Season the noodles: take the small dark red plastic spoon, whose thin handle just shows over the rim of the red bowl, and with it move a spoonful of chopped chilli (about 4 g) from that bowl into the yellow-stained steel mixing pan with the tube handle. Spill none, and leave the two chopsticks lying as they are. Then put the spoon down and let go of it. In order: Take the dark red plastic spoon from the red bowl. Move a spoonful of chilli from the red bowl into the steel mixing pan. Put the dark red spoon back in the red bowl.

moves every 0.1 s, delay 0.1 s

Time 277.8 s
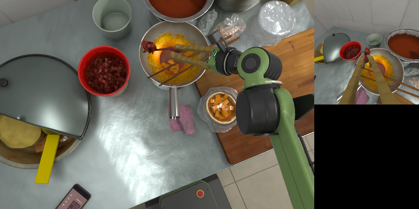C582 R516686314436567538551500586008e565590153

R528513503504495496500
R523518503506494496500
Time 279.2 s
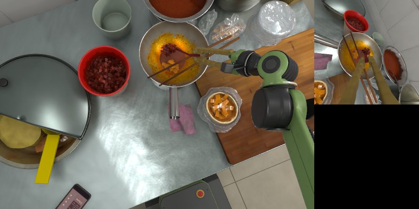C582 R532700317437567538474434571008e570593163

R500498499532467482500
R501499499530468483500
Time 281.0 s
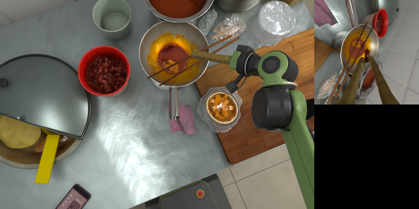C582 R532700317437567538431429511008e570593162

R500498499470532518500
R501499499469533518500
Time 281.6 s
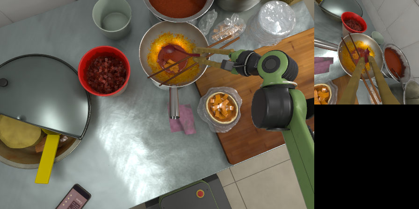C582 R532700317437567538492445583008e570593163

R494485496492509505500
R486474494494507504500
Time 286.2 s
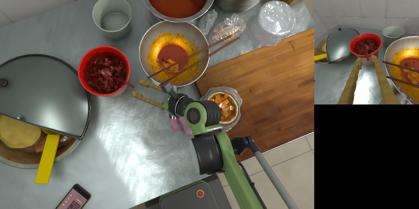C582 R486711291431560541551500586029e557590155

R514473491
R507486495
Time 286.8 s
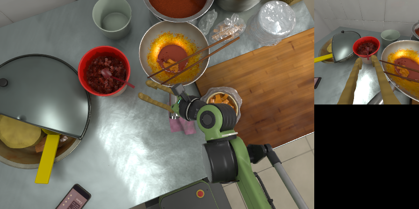C582 R491702288431560541551500586029e561587144

hold
hold
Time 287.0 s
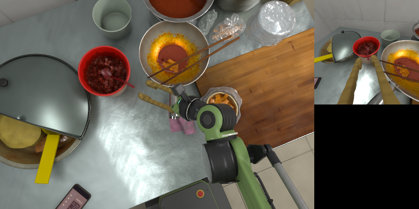C582 R491702288431560541551500586029e561587144

hold
hold
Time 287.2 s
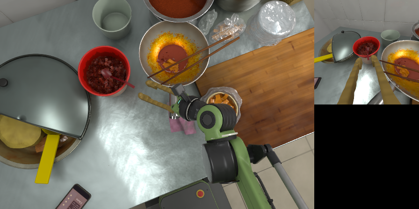C582 R491702288431560541551500586029e561587144

hold
hold
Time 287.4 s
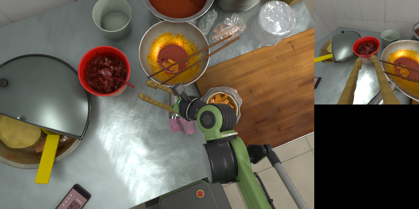C582 R491702288431560541551500586029e561587144

hold
hold
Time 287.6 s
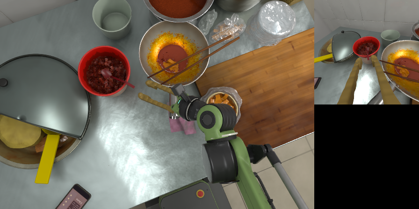C582 R491702288431560541551500586029e561587144

hold
hold
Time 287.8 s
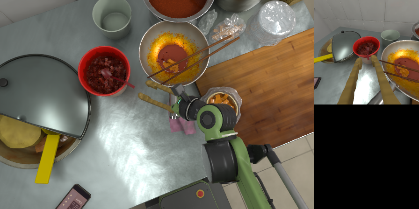C582 R491702288431560541551500586029e561587144

hold
hold
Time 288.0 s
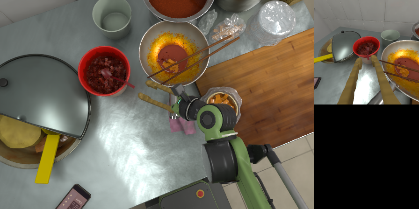C582 R491702288431560541551500586029e561587144

hold
hold
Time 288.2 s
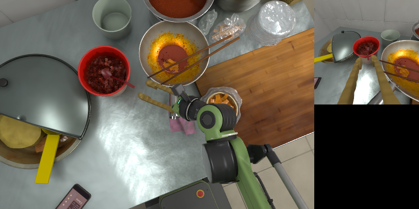C582 R491702288431560541551500586029e561587144

hold
hold
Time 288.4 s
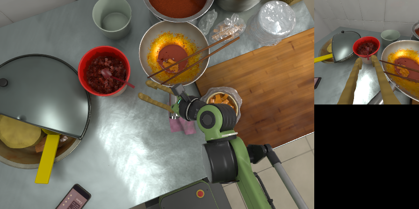C582 R491702288431560541551500586029e561587144

hold
hold
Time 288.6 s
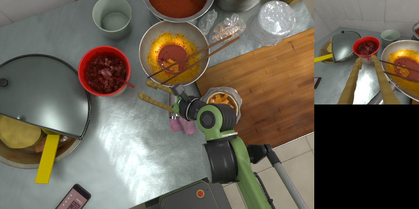C582 R491702288431560541551500586029e561587144

hold
hold
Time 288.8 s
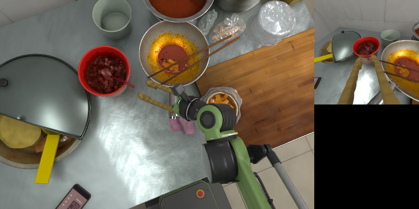C582 R491702288431560541551500586029e561587144

hold
hold
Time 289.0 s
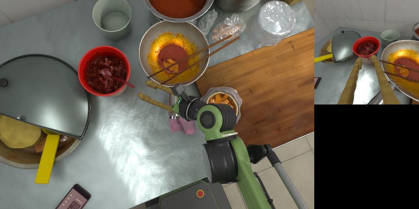C582 R491702288431560541551500586029e561587144

hold
hold
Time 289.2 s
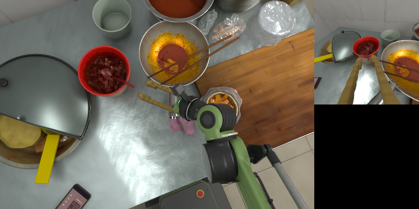C582 R491702288431560541551500586029e561587144

hold
hold
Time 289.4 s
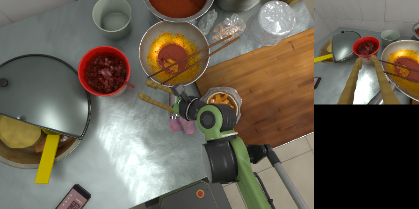C582 R491702288431560541551500586029e561587144

done
